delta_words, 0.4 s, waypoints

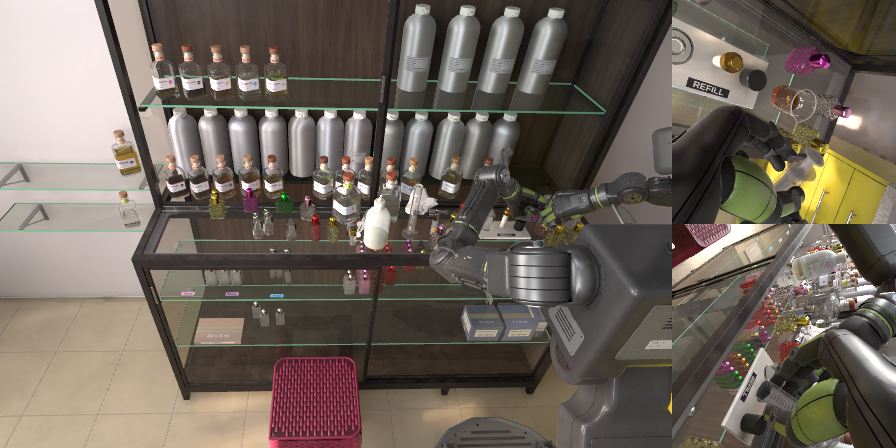R 659 769 976, -2 86 51, -100 -1 -3, 15, tips 16 31 124, 24 62 125, 7 61 125, -10 43 56, -22 42 51. L 651 751 1020, 96 15 -24, 1 -87 -50, 22, tips 15 -27 124, 24 -65 126, 6 -64 126, -10 -40 67, -22 -39 60. Base. Camera 913, 2 64 77, 100 -3 0

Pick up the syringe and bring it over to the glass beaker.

R right 0 tipaway 0 close 15t502522492i498491497m499488495r500500500l500500500 L right 0 close 21t500494500i500508500m500508500l500500500 B500500500
